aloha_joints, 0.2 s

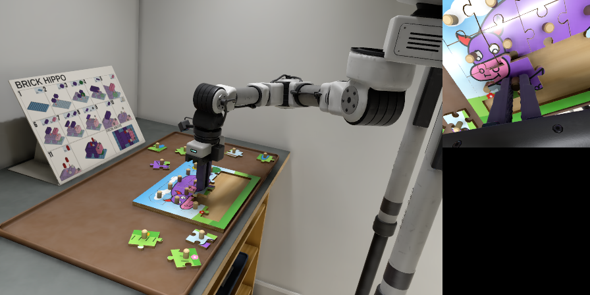R joints 55 80 -93 132 -100 95 84, 590 70 68, 0 -1 -100, -13 -99 1, 11. Torso joints 616. Base. Camera 273 839 482, 32 -88 -35, -92 -37 10
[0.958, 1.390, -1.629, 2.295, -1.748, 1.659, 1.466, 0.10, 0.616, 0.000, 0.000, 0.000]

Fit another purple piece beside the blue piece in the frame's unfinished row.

[0.984, 1.376, -1.674, 2.308, -1.784, 1.643, 1.471, 0.00, 0.616, 0.000, 0.000, 0.000]
